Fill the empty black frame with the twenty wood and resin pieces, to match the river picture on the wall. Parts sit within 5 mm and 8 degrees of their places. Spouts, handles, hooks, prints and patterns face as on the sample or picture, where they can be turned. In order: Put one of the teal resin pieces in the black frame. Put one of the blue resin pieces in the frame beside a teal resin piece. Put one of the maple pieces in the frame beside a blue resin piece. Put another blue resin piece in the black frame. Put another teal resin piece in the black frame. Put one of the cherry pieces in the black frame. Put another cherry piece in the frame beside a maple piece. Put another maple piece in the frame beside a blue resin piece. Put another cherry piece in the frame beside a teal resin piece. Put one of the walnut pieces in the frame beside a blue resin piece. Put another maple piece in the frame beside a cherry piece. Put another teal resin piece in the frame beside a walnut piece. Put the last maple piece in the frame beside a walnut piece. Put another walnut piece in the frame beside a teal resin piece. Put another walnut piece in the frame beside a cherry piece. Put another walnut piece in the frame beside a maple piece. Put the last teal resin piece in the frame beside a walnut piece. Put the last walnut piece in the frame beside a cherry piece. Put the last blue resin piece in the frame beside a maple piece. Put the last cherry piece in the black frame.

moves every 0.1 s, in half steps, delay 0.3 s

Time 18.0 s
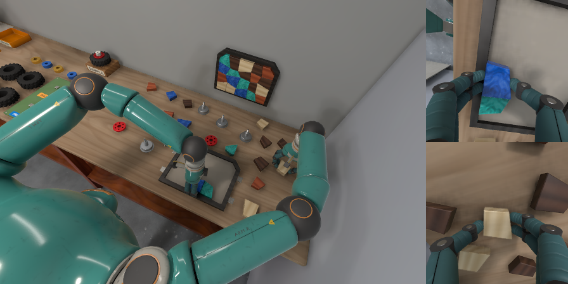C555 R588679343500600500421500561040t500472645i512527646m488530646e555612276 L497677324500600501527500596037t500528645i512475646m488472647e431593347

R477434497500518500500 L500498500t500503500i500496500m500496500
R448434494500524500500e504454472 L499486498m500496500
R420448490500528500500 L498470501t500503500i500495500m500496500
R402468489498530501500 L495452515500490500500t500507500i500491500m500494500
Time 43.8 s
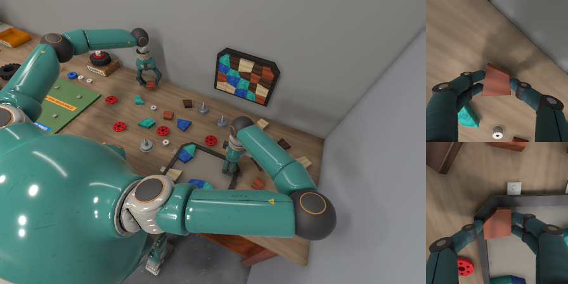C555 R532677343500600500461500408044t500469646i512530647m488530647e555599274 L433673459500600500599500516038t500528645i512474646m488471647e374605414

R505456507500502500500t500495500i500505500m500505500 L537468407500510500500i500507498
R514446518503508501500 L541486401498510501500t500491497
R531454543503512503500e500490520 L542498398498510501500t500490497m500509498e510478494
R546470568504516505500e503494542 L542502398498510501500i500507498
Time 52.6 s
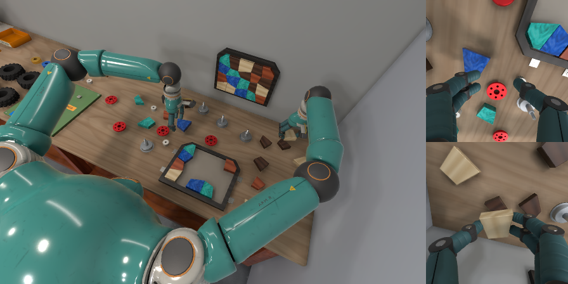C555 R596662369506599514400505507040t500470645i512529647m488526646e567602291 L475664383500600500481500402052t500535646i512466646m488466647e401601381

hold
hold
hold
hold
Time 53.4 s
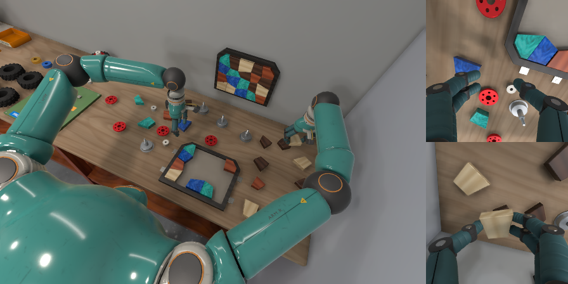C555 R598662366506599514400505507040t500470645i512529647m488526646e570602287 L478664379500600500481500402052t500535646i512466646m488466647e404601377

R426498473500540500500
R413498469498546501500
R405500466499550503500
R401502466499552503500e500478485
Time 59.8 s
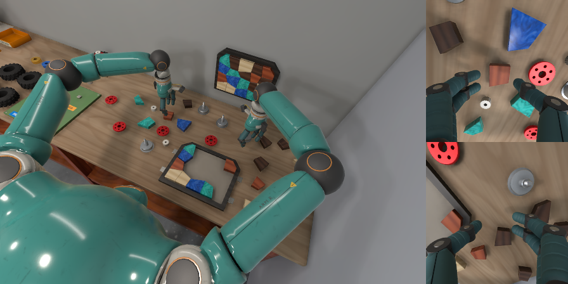C555 R556664367501600496582501557048t500467645i512532647m488532647e562595297 L461670411500600500481500402052t500535646i512466646m488466647e395608379

R546530526504508498500
R524532516
R509526507502502499500
R501514502
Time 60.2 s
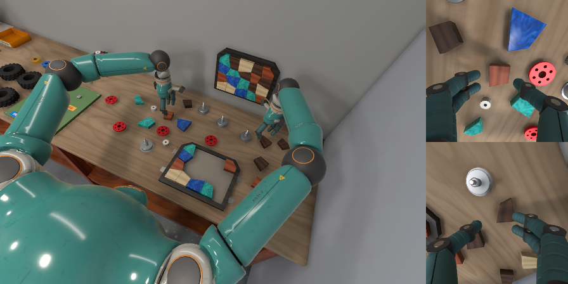C555 R572667375499600499586501550048t500467645i512532647m488532647e558602304 L461670411500600500481500402052t500535646i512466646m488466647e395607379

hold
hold
hold
hold
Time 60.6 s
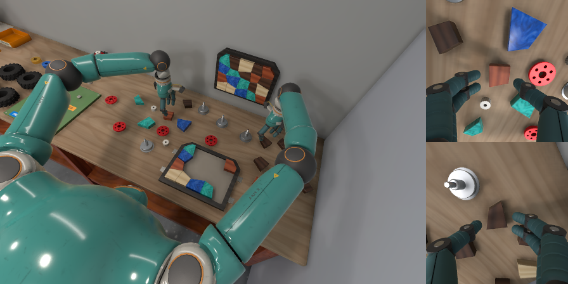C555 R574671377500600500587500549048t500467645i512532647m488532647e558605305 L461670411500600500481500402052t500535646i512466646m488466647e395607379

hold
L499500503
hold
L498502501
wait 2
R500512500 L494510496
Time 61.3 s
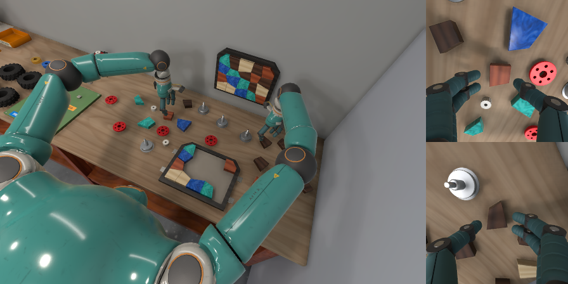C555 R574671377500600500587500549048t500467645i512532647m488532647e558605304 L461670412500600500481500402052t500535646i512466646m488466647e395607379

R500526500498500501500t500502500i500497500m500498500 L491522493498500501500t500499500m500501500
R500534500t500503499i500497499m500497499 L493532494t500496499i500503500m500504499
R501532502t500502500i500497500m500498500 L497532499t500498500i500502500m500503500
R500526500t500504499i500497499m500497499 L500530500t500496499i500503499m500504499
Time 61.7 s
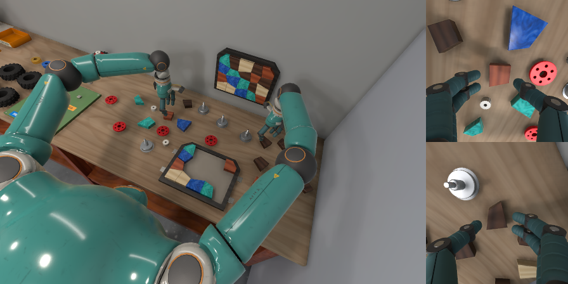C555 R574673377500600500587500549048t500467645i512532647m488532647e558606305 L460672411500600500481500402052t500535646i512466646m488466647e393608379

R500520500t500502500i500497500m500497500 L500522500t500497500i500503500m500503500
R500510500t500504500i500495500m500496500 L500512500t500496500i500505500m500505500
R498506501t500503501m500496501 Lt500496500m500505500
R500502500t500503501i500496501m500496501 Lt500496500i500504500m500505500
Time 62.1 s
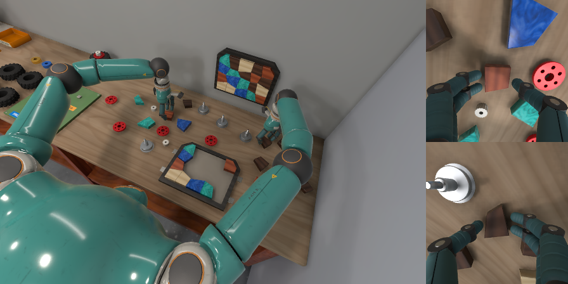C555 R574679377500600499587501549041t500470645i512529646m488529646e558609305 L460678411500600499481499402046t500532645i512468646m488469646e393611379

R501500497t500504500i500496500m500496500 L502500499t500501500i500504500m500500499
R501500497t500502500i500495500m500494500 Lt500498500i500501500m500502500
Rt500499500i500494500m500499500 Lt500494499i500504499m500505499
Rt500499500i500495500 Lt500489497i500506498m500508498
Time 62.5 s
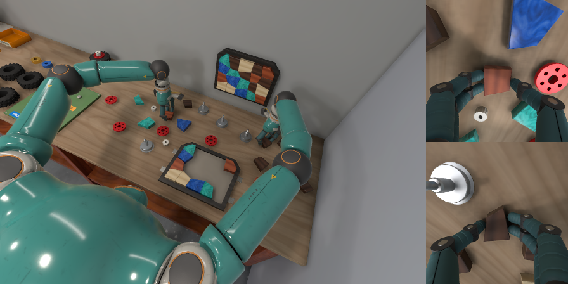C555 R574680377500600499587501549034t500473646i512524647m488525647e558610305 L460679411500600500481499402039t500529645i512472646m488473647e393612379

Rt500503499i500499499m500497499 Lt500489497i500507498m500508498
R500498500t500509498i500498499m500494498 Lt500489497i500508498m500509498
R500488500t500513497i500495498m500491498
R498472501500498500500t500513497i500493498m500490498 L500500500
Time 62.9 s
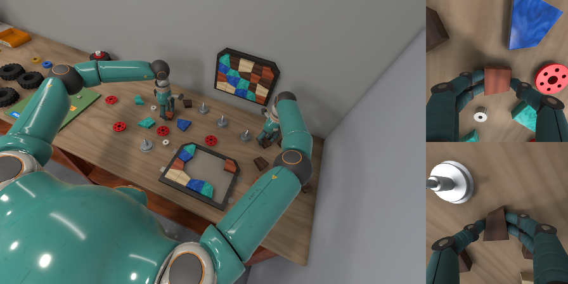C555 R574680377500600499587501549033t500473646i512520647m488524647e558610305 L460679411500600499481499402037t500528645i512473646m488473646e393612379

R492450497500492500500i500492497m500490497e500464494
R483432490500484500500m500489497
R458432477500478500500
R431444464500476500500i500492498
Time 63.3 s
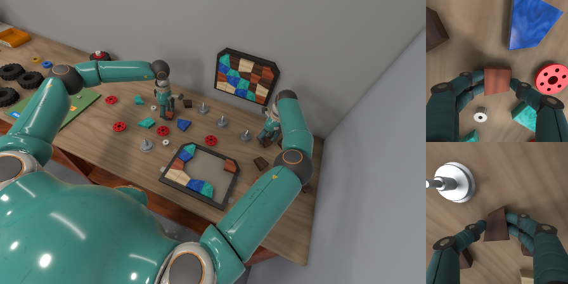C555 R574676377500600499586501550030t500476645i512521647m488524647e558606305 L460679411500600499481499402037t500528645i512473646m488474646e393612379

R415464453500474500500
R407482450500474500500
R403494450500474500500e511470469
R404498451500474500500
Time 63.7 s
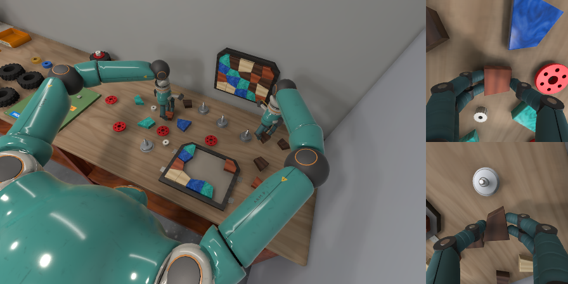C555 R563663371500600500577500564029t500476646i512520646m488524647e563595296 L460679411500600499481499402037t500528645i512473646m488474646e393612379

R403500450498474501500
R403502450498472501500
R406500451498472501500
R406502451498474501500
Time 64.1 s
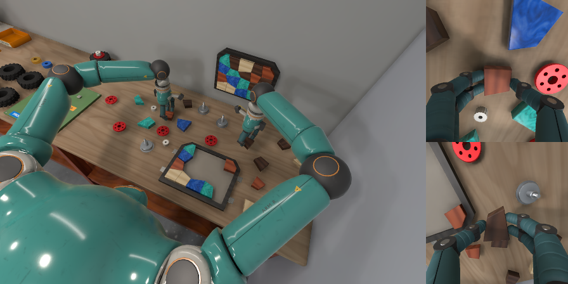C555 R542662360501600500563499578029t500476646i512520646m488524647e564590290 L460679411500600499481499402037t500528645i512473646m488474646e393612379

R408508452498476501500e488488512
R414516456499476503500e482488519
R434530467499478503500
R458540478500484500500
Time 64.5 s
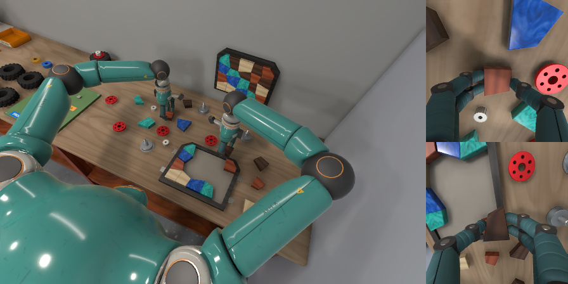C555 R521662350501600500546500589029t500476646i512520646m488524647e563588291 L460679411500600499481499402037t500528645i512473646m488474646e393612379

R480540489500490500500
R494530496498494501500
R499516498
R500504500
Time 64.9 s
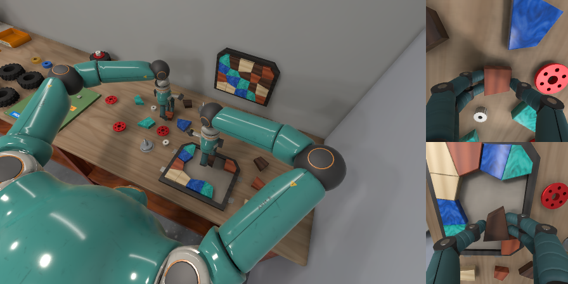C555 R508669343501600500533500594029t500476646i512520646m488524647e560589296 L460679411500600499481499402037t500528645i512473646m488474646e393612379

R500500500501500502500
hold
hold
R501508502
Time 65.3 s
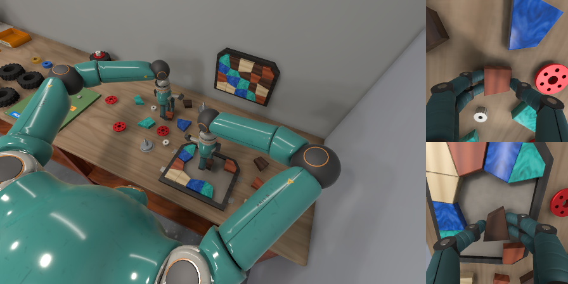C555 R508672343500600499531501595029t500476646i512520646m488524647e560590296 L460679411500600500481499402037t500528645i512473646m488474646e393612379

R501518502500502500500
R501522502
R501522502
R500520500
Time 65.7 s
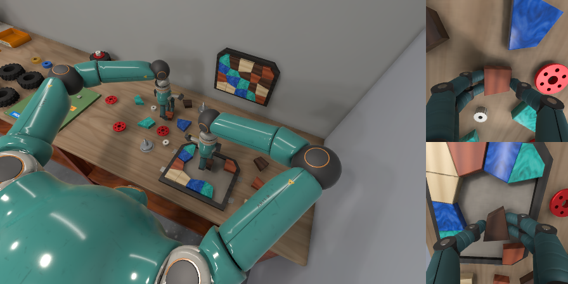C555 R508673343499600499531501595029t500476646i512520646m488524647e561591297 L460679411500600500481499402037t500528645i512473646m488474646e393612379

R500514500
R500508500
R500502500
hold
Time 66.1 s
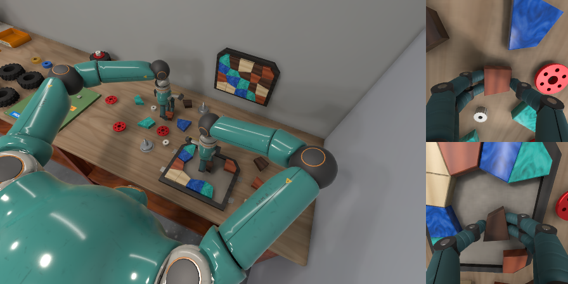C555 R508677343499600499532501595029t500476646i512520646m488524647e561594298 L460679411500600499481499402037t500528645i512473646m488474646e393612379

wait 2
R500500500t500508498i500494499m500492498
R500502500t500503499i500498499m500497499 L500498500
Rt500499500i500501500m500501500 L500488500
R500496500t500498500i500502500m500502500 L501472497
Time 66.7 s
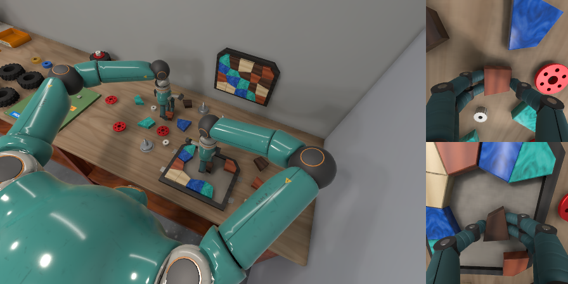C555 R508678343499600499532501595029t500476646i512520646m488524647e561594298 L460679411500600499481499402037t500528645i512473646m488474646e393612379

R500486500t500497500i500503500m500503500 L505448491500502500500e503466497
R502472499t500500499i500501500m500501500 L512432482500504500500
R513452499501506497500t500496500i500507500m500505500 L525434457500506500500
R529440501499510498500t500488500i500515500m500512500 L540450429500506500500
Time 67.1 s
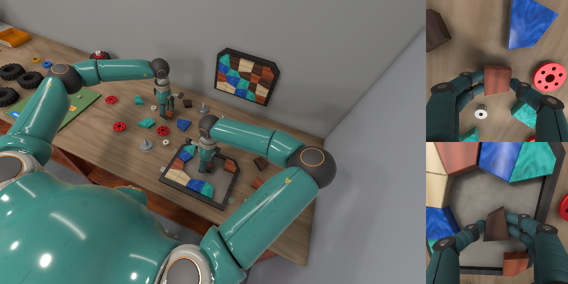C555 R508678343499600499532501595033t500473646i512522647m488525647e561593297 L460675410500600499481499402037t500528645i512473646m488474646e393608379

R561448505500514500500t500487500i500515500m500513499e522474454 L551466414500506500500
R592468507500516500500i500511500 L555486408498506501500
R607486507500518500500 L557498404498506501500
R610496508500518500500 L556498407500506500500
